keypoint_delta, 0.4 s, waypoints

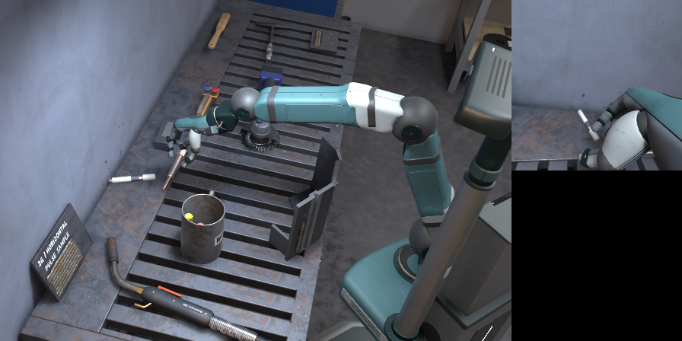R -91 947 1058, -28 92 -26, -75 -4 66, 17, tips 15 24 124, 15 70 125, 6 43 74. Camera 1908, 7 67 74, 99 -10 0

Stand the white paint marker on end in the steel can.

R453598597486495494490497510t500500500i500500500m500500499
